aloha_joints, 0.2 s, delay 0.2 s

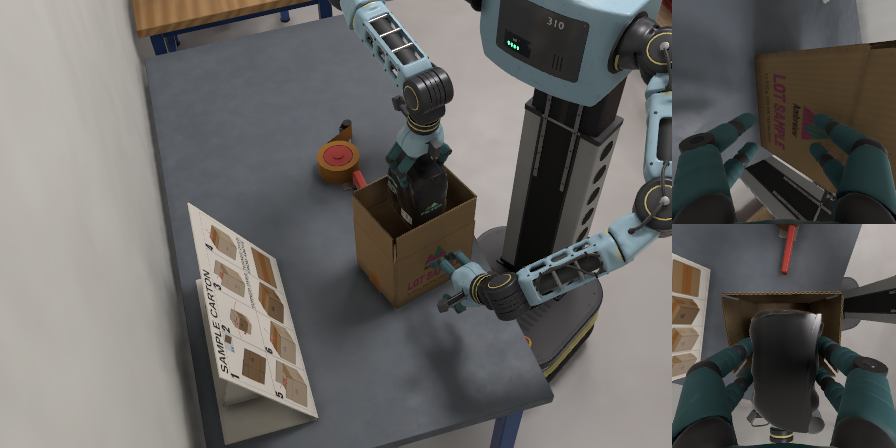R joints 109 17 -104 94 -73 89 88, 437 -41 1116, -4 -14 -99, -97 26 0, 59, tips 18 -36 132, 19 40 132, -19 39 132, -19 -39 131. L joints 56 36 -81 67 123 -64 84, 481 87 907, -20 -74 -64, -17 -62 77, 60, tips 18 38 131, 19 -38 131, -19 -38 131, -19 37 131. Torso joints 809. Base. Camera 1220 618 2192, -41 -49 -77, -70 71 -7
[0.978, 0.631, -1.407, 1.161, 2.150, -1.118, 1.464, 0.54, 0.018, 0.038, 0.131, 0.019, -0.038, 0.131, -0.019, -0.038, 0.131, -0.019, 0.037, 0.131, 1.900, 0.301, -1.823, 1.643, -1.273, 1.553, 1.542, 0.53, 0.018, -0.036, 0.132, 0.019, 0.040, 0.132, -0.019, 0.039, 0.132, -0.019, -0.039, 0.131, 0.809, 0.000, 0.000, 0.000]

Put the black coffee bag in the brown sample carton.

[0.978, 0.632, -1.407, 1.163, 2.150, -1.117, 1.463, 0.54, 0.018, 0.038, 0.131, 0.019, -0.038, 0.131, -0.019, -0.038, 0.131, -0.019, 0.038, 0.131, 1.699, 0.260, -1.965, 1.623, -1.462, 1.345, 1.582, 0.40, 0.018, -0.031, 0.131, 0.019, 0.033, 0.131, -0.019, 0.034, 0.131, -0.019, -0.033, 0.131, 0.809, 0.000, 0.000, 0.000]
